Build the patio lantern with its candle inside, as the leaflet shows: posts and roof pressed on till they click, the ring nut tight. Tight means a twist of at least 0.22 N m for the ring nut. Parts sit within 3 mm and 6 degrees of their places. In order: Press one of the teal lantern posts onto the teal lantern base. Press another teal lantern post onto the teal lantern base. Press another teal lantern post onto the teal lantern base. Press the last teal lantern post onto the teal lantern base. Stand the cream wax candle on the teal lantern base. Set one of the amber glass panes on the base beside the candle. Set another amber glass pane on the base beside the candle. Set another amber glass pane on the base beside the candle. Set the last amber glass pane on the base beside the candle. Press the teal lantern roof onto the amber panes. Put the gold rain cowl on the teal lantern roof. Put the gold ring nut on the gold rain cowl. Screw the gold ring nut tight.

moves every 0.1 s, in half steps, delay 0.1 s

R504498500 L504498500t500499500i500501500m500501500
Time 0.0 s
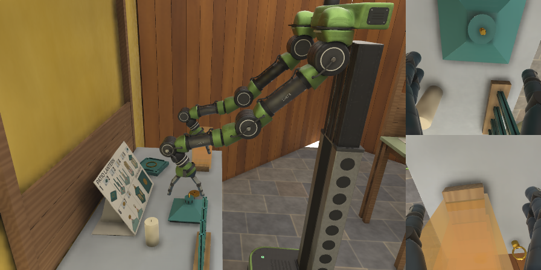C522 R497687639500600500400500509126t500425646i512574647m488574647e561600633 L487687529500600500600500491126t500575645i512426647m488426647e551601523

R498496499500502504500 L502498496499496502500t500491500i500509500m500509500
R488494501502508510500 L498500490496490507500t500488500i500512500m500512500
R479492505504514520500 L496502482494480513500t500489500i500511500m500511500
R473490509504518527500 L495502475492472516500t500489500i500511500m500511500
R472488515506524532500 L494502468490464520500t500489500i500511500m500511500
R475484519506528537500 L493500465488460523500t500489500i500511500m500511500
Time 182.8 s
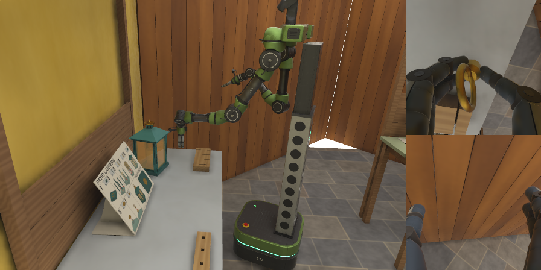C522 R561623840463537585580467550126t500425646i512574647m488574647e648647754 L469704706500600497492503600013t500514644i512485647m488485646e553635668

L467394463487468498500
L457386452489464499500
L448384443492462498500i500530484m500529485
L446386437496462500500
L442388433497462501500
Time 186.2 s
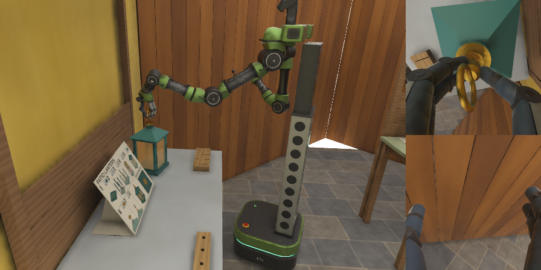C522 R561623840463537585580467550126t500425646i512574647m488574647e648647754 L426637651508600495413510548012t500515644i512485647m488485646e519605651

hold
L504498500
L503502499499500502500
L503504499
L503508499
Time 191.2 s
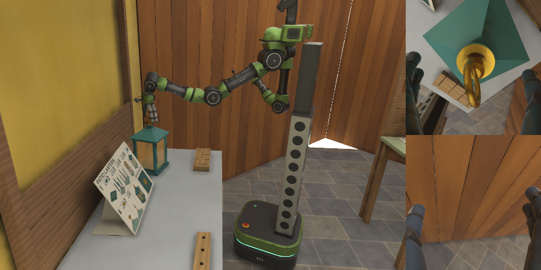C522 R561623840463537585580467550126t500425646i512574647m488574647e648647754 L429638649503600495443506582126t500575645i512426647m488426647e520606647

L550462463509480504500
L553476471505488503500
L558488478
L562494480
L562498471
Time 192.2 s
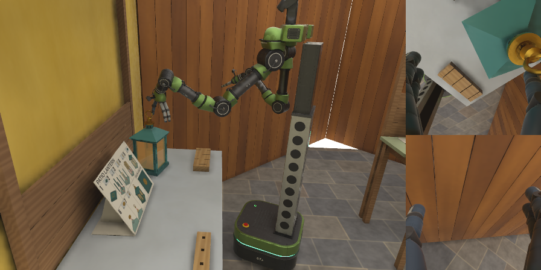C522 R561623840463537585580467550126t500425646i512574647m488574647e648647754 L444632634500600500435500576126t500576645i512426647m488426647e529615639

L438498485t500498501
L441498515
L452498543
L476498562t500502500
L502496568t500504499
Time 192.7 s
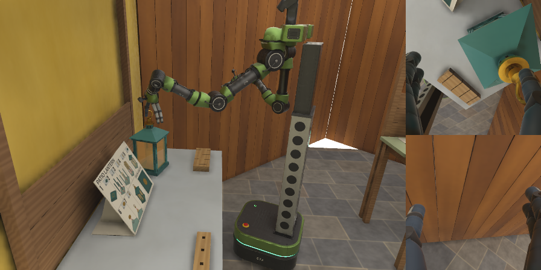C522 R560623839463537585580467550126t500425646i512574647m488574647e648647754 L434632633501600500435501576126t500571647i512426647m488426647e523608640

L530498560t500505498
L554498543
L567498518t500503499
L569498488
L556500461t500498501
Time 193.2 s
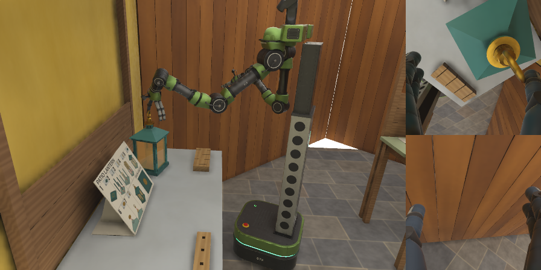C522 R561623840463537585580467550126t500425646i512574647m488574647e648647754 L440632643500600500435500576126t500579644i512426647m488426647e529616643

L534500441t500496502
L504500435t500495502
L475500438t500494502
L454498459
L439498483t500496501
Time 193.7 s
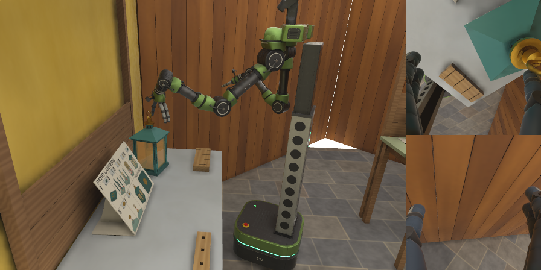C522 R561623840463537585580467550126t500425646i512574647m488574647e648647754 L443632632501600500435500576126t500575646i512426647m488426647e528614638

L440498512t500499500
L451498540
L473498558t500502499
L500496567t500504498
L529496562t500505498
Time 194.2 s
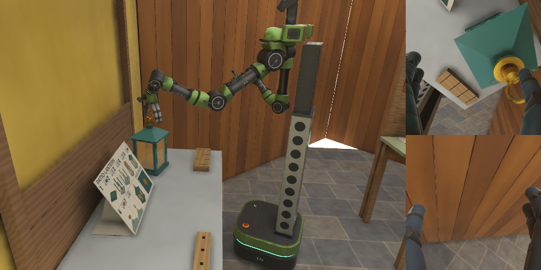C522 R560623839463537585580467550126t500425646i512574647m488574647e648647754 L433633636501600500435501576126t500571647i512426647m488426647e523608641

L553496547t500506498
L566498520
L570500490
L557500462
L536500442t500497501
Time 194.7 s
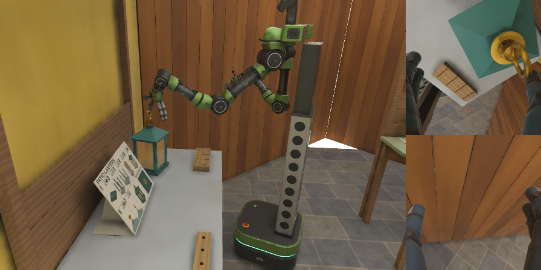C522 R561623840463537585580467550126t500425646i512574647m488574647e648647754 L442632641500600500435500576126t500579644i512426647m488426647e530617643

L515500443t500496502
L505498458
L502498479t500496502
hold
Lt500498501
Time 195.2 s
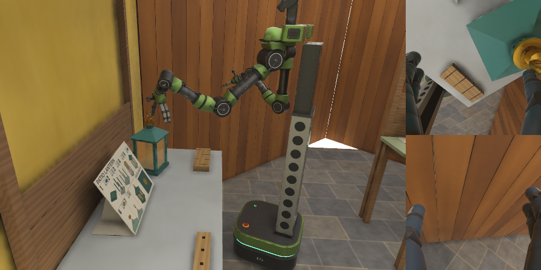C522 R561623839463537585580467550126t500425646i512574647m488574647e648647754 L445633633500600500435500576126t500575646i512426647m488426647e531617639

hold
hold
L484498487
L464498478
L444498483t500501499
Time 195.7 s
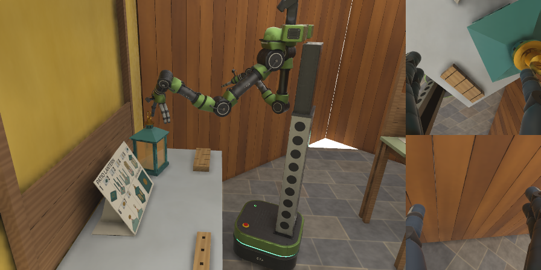C522 R561623840463537585580467550126t500425646i512574647m488574647e648647754 L443633631501600500435500576126t500573647i512426647m488426647e529615638

L436498499t500502499
L443498525
L458498548t500504499
L486498564
L513496567t500504498
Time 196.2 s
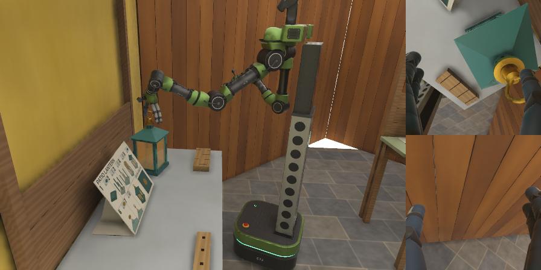C522 R560623839463537585580467550126t500425646i512574647m488574647e648647754 L433633635501600500435501576126t500574646i512426647m488426647e523608640

L541498556t500503498
L561496535
L569498505
L565498477
L547500452t500497502
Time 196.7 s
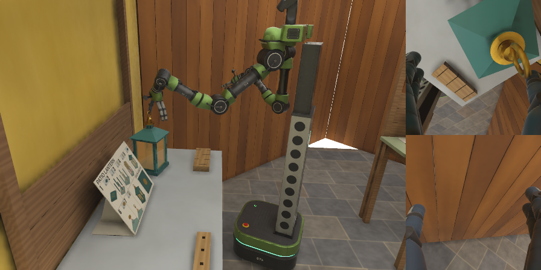C522 R561623840463537585580467550126t500425646i512574647m488574647e648647754 L442632642500600500435500576126t500579643i512426647m488426647e529616643

L522500437t500496502
L492500436t500495503
L468500444t500495502
L447500467t500496502
L438498494t500497501
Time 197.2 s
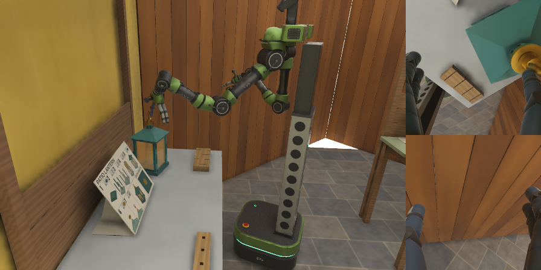C522 R561623839463537585580467550126t500425646i512574647m488574647e648647754 L441633631501600500435500576126t500575646i512426647m488426647e528613638

L444496523
L458496548
L484496563t500503499
L509496567
L537498555t500505498
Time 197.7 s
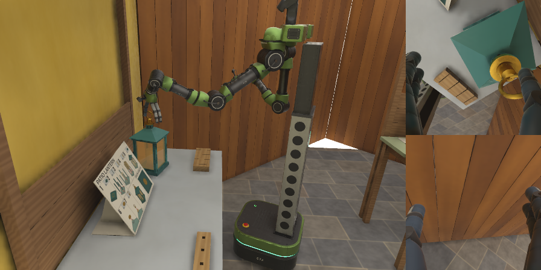C522 R560623839463537585580467550126t500425646i512574647m488574647e648647754 L433633638501600500435501576126t500572647i512426647m488426647e523609641

L555498534
L550500516t500503499
L531498509
L500494513500498500500t500498501
L476492526501494498500t500496501
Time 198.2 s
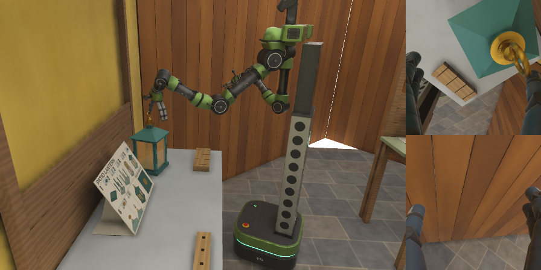C522 R561623840463537585580467550126t500425646i512574647m488574647e648647754 L440633643500600500435500576126t500579644i512426647m488426647e528615644

L466488528500482500500t500495501
L467488526500470500500t500498501
L470486521500460500500
L473488518500454500500
L474486516499452502500
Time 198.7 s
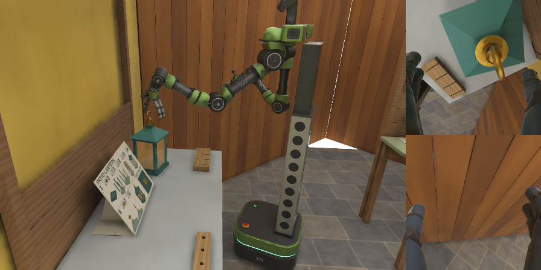C522 R560623840463537585580467550126t500425646i512574647m488574647e648647754 L433631647501600500421501561126t500575646i512426647m488426647e524611647

L475486514499450502500
L476488512499452502500
L479490512499458502500
L483492512499466502500
L487492509499474502500
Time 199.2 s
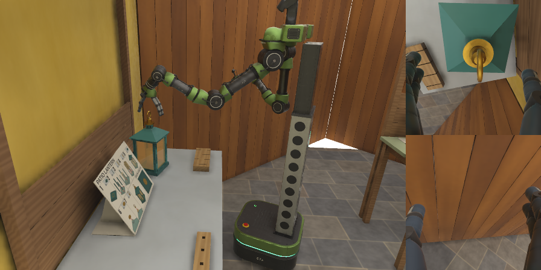C522 R561623840463537585580467550126t500425646i512574647m488574647e648647754 L428629650501600500406501535126t500575646i512426647m488426647e523610650

L493494505500482500500
hold
hold
hold
hold
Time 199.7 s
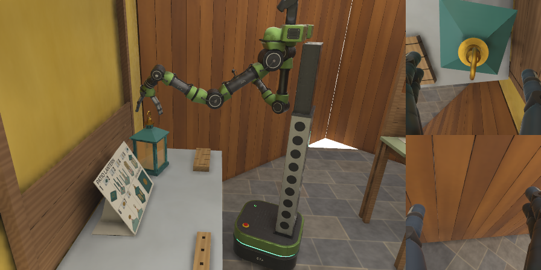C522 R561623840463537585580467550126t500425646i512574647m488574647e648647754 L427629650501600500404501527126t500575646i512426647m488426647e522609651

Lt500498500i500504500m500503500
Lt500493500i500510502m500509502
Lt500477505i500528506m500527506
Lt500459505i500528505m500528505
Lt500460502i500528503m500528503
Lt500469497i500528499m500528499
Lt500480495i500522498m500523498
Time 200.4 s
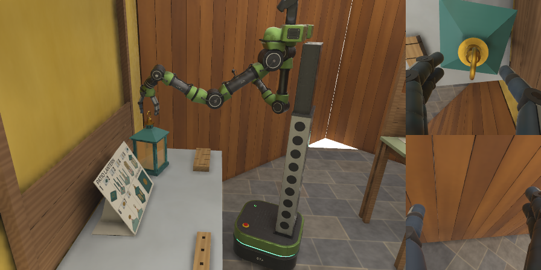C522 R561623840463537585580467550126t500425646i512574647m488574647e648647754 L427629650501600500404501527056t500533651i512460652m488459652e522609651

Li500517496m500517496
Li500511496m500512496
Lt500498499i500507497
Lt500499499i500504498m500504498
hold
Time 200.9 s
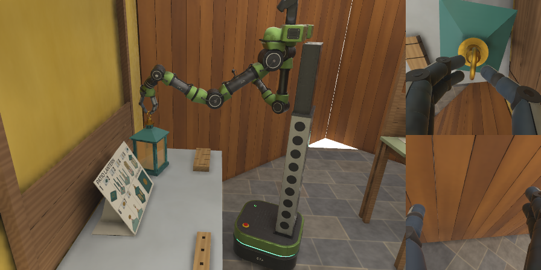C522 R561623840463537585580467550126t500425646i512574647m488574647e648647754 L427629650501600500404501527018t500518646i512483647m488483647e522609651

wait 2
Lt500496500i500505500m500505500
Lt500495500
Lt500495500i500505500m500505500
Lt500495500i500506500m500506500
Lt500495500i500505500m500506500
